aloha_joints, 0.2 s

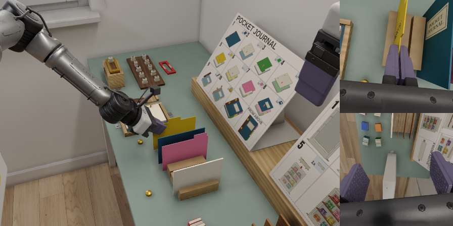R joints 102 10 -81 77 -77 97 -38, 544 33 543, -2 13 -99, 95 30 2, 94. L joints 17 77 -65 102 -18 -26 -78, 422 495 99, 74 3 -67, 4 -100 0, 1. Torso joints 530. Base. Camera 229 -244 768, 23 75 -62, 96 -30 0
[0.288, 1.344, -1.142, 1.781, -0.308, -0.450, -1.360, 0.01, 1.785, 0.183, -1.407, 1.344, -1.337, 1.696, -0.668, 1.00, 0.530, 0.000, 0.000, 0.000]

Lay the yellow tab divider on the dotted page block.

[0.304, 1.373, -1.147, 1.815, -0.273, -0.457, -1.380, 0.00, 1.785, 0.182, -1.407, 1.344, -1.337, 1.695, -0.668, 1.00, 0.530, 0.000, 0.000, 0.000]
